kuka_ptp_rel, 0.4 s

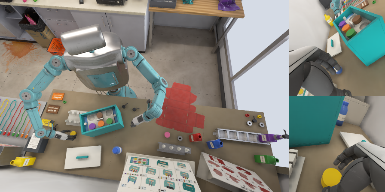R joints 64 59 -92 61 144 -53 -70, 459 -358 43, -25 28 -93, 68 73 4, 56, tips 15 12 125, 22 82 125, 4 83 125. L joints 55 38 -25 94 82 -95 -39, 500 220 262, 0 0 -100, -25 97 0, 50, tips 15 -14 124, 21 -79 125, 4 -79 125. Torso joints 326. Base. Camera 690 238 1205, -38 5 -93, 16 99 -1

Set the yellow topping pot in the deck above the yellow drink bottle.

R: PTP_REL {A1 -3.14, A2 -1.34, A3 3.94, A4 -1.99, A5 -1.95, A6 -0.67, A7 -0.30}
R: GRIP(57.3)
L: PTP_REL {A1 0.15, A2 0.01, A3 0.03, A4 0.03, A5 0.06, A6 -0.11, A7 0.10}
L: GRIP(50.2)
SET_torso({t1 -1.1})
